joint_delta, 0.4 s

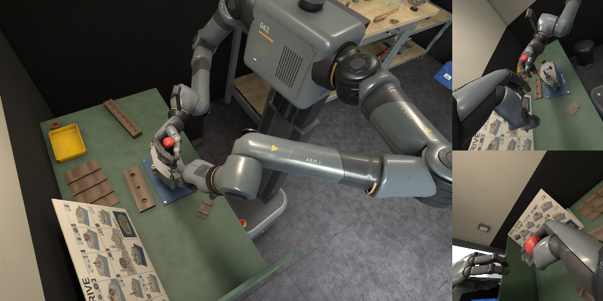R joints 0 38 -44 121 -9 -19 143, 496 11 1146, 23 97 -1, 91 -22 -35, 0, tips 16 40 122, 24 50 124, 6 52 123, -14 61 121. L joints 68 83 -70 125 110 -46 -29, 492 139 1164, 0 -1 -100, -22 97 -1, 58, tips 16 -9 124, 27 -84 125, 6 -84 125, -13 -40 67. Torso joints 842. Base. Camera 698 393 1807, -42 -39 -82, -77 62 10

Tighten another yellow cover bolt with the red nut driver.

R369247537462200387557501t502508497i500496498m500500500r500498500 L500498498500496501503501t500500500i501500500m500500500r500500500 T501 B500500500
